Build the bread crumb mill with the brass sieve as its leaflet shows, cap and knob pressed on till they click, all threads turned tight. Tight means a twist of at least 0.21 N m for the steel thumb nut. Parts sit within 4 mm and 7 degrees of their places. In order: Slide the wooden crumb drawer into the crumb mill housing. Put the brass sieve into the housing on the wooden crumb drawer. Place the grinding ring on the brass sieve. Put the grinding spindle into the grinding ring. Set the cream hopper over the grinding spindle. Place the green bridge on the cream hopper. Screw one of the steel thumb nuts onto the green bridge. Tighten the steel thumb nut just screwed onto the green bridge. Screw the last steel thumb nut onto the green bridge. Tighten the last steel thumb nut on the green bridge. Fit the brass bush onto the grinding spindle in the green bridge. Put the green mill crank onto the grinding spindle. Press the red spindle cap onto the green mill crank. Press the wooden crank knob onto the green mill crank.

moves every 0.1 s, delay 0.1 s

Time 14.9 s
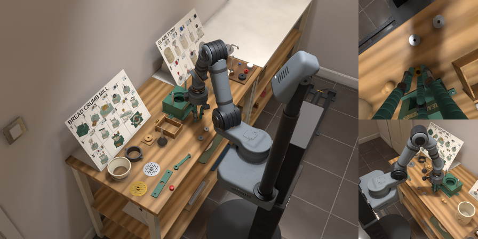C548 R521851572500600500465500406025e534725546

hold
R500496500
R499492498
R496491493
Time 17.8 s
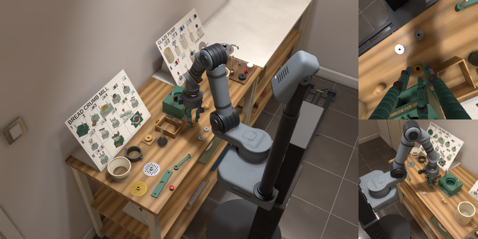C548 R514842561500600500467501405038e535720530

R481476500500482500500
R475481500499477499500
R467487500499469499500
R457492500500459500500
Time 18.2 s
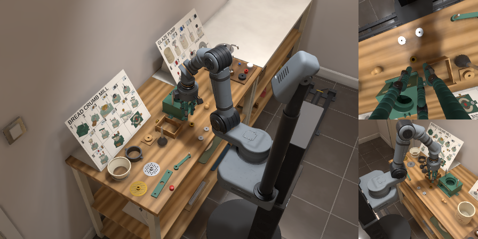C548 R504832561500600500497500400038e534719527

R453496500500455500500
R454500500499457500500
R458504501500461500500
R464506501500466501500
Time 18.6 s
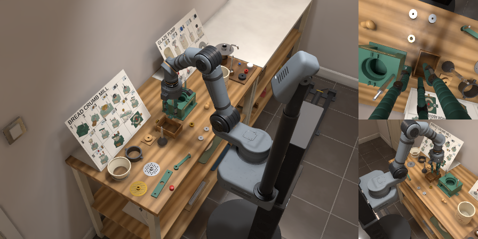C548 R485831561501600500559499419038e522724531

R472508500500473501500
R480510500500481501500
R487510501500488501500
R493508501500494501500
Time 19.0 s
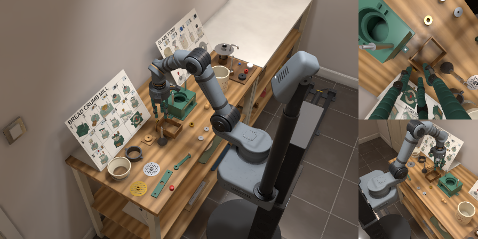C548 R473835561501600500584499446038e515729534

R498506500
hold
hold
hold
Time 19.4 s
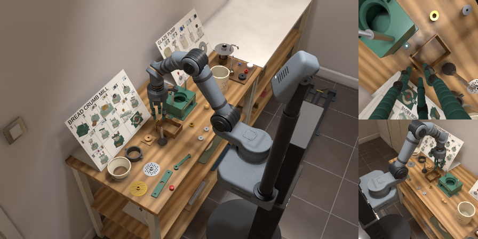C548 R472837561500600500586500449038e514729534

R500505501
R500511502
R500516502
R500517501
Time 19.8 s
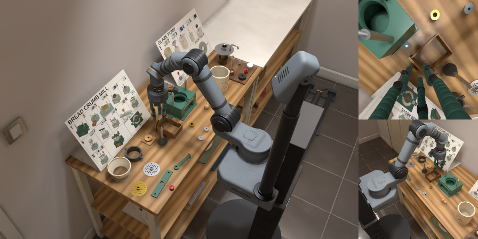C548 R472840561500600500586500449038e512731536

R500513500
R500508500
R500504499
hold
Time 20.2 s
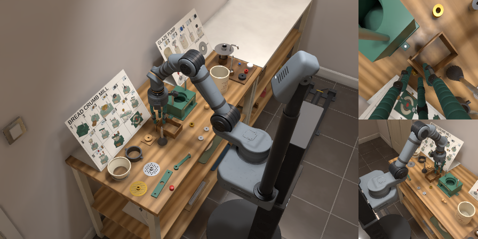C548 R473845561501600500586500448038e510732537

hold
R500500500500500500469
hold
hold
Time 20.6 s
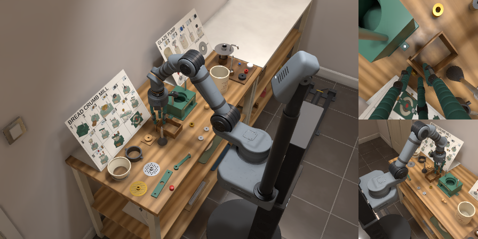C548 R473845561500600500586500448032e510732537

hold
hold
hold
hold
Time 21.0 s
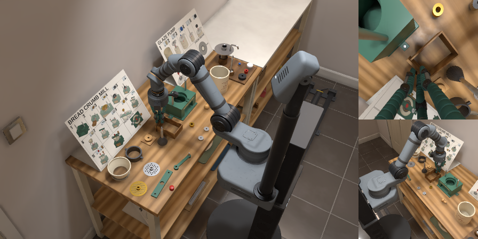C548 R472845561500600500586500448015e510732537

hold
hold
hold
hold
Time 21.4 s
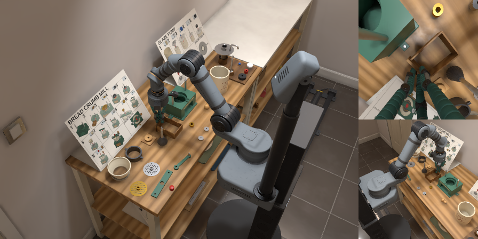C548 R473845561501600500586500448014e510732537

hold
R500494501
R501489501500502500500
R507485500500508500500
R511483501500514500500
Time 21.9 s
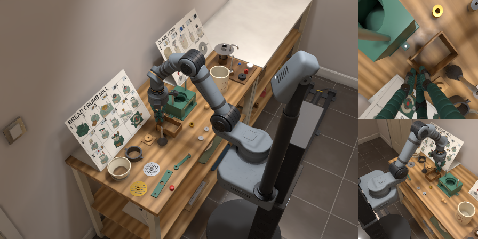C548 R473842561500600500584500446014e513730536

R513484501500518500500
R514487501500519500500
R517487502500522500500e512492492
R520485502499527499500
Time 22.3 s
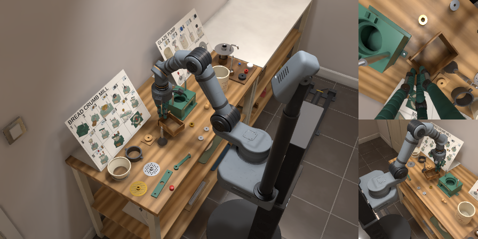C548 R479835562499600501566501425014e519726533

R527482503500537499500
R534479504500546500500
R538477504500550500500
R539478504499552499500
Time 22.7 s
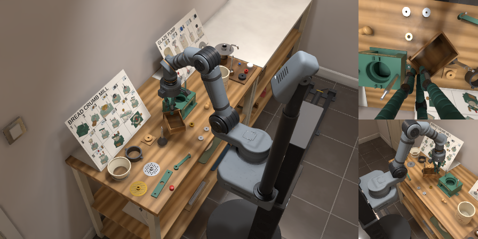C548 R492827564499600501511501401014e531720527

R539479504499553499500
R539479505500553499500
R539479505500553499500
R539481504500553499500
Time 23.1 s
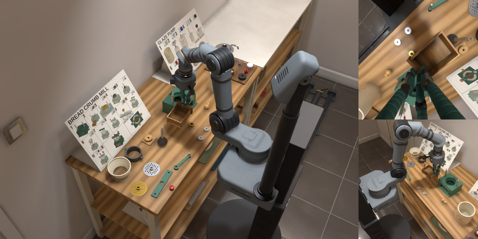C548 R511816566499600501428500431014e541717520

R538486505499553500500
R538491505499552500500
R538502505500551499500
R536514505500548499500
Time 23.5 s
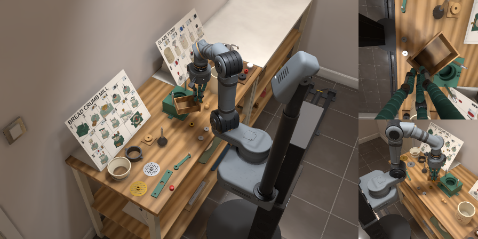C548 R526812568499600500400499494014e546717516

R528528503500539499500
R520537503500528499500
R512538502500517500500
R506534501501509500500
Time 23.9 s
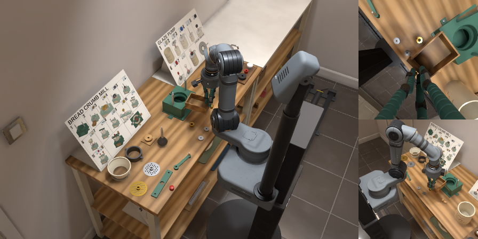C548 R537827570500600499412500548014e546717523

R503528501501504500500
R500522500
R500515500501500500500
R500508500
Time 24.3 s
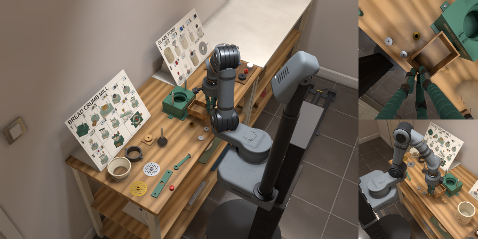C548 R538837570500600500414501551014e544719530

R500503500
hold
hold
R498503502499500501500
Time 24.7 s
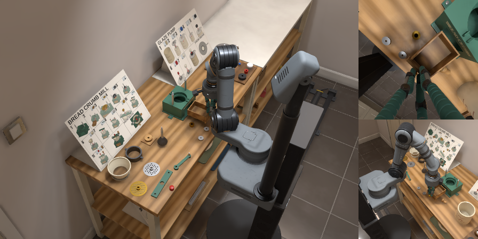C548 R538838570501600501414500552014e544719531

R496507504
R495510507499501501500
R493510508500501502500
R490506508
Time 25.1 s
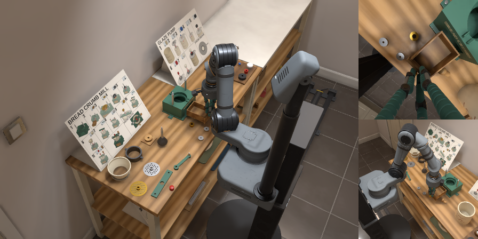C548 R536842572499600499415500553014e543721537

R488502508
R485500509500500500500
R482500512
R479500513
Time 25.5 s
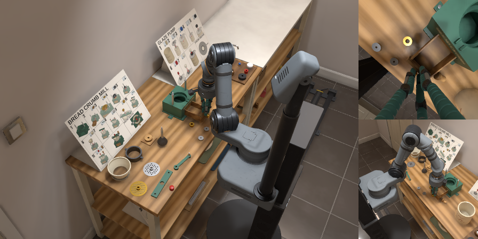C548 R531843576499600499415500553014e540723540

R478500514
R481500512
R485500509
R490500506
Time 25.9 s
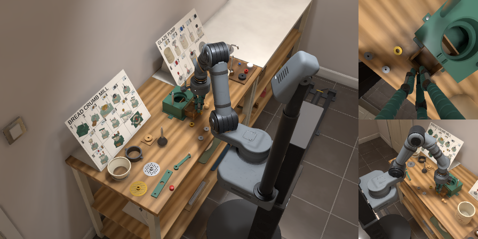C548 R522843581499600499415500553014e535726544

R494500504
hold
hold
hold
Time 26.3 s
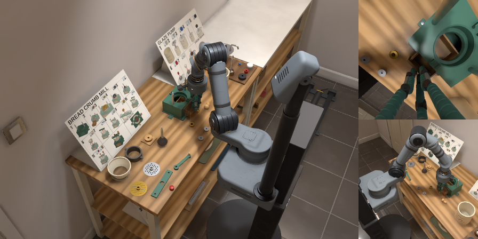C548 R519843583499600499415499553014e534727544

R500500500500500500516
hold
hold
hold
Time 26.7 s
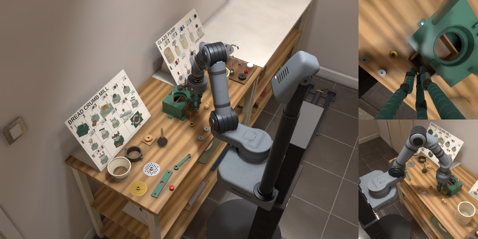C548 R519843583499600499415499553026e534727544

hold
hold
R500497500
R500492499
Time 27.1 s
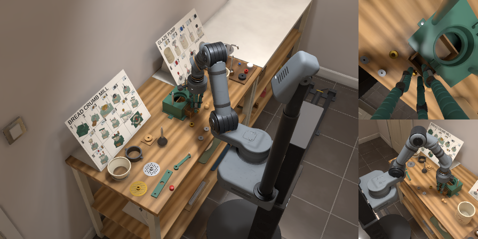C548 R519843583499600499415499553030e535726544

R502487498
R507486496
R514489491
R522495486
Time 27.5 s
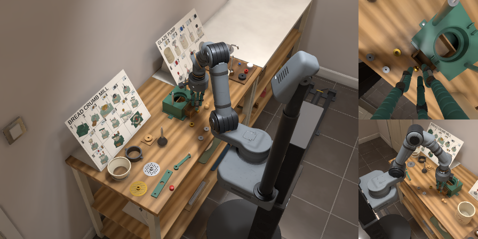C548 R523837580498600499415499552030e538723539

R525500484
R522505485
R515512490
R507520495
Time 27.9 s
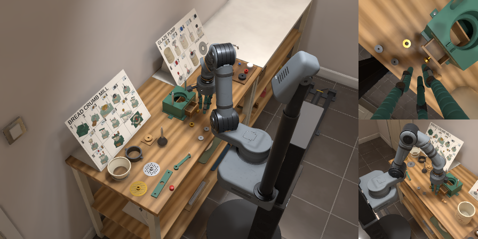C548 R532841574498600499415499553030e542721536

R500523499
R496519502
R491511505
R485504509
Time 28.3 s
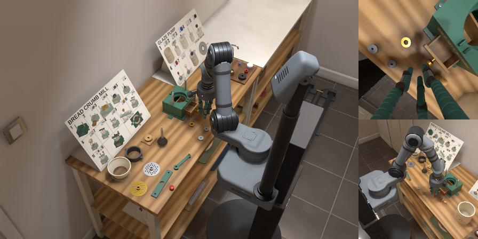C548 R530848576499600499415500553030e539725543

R483500511
R486500509
R490500506
R492499504
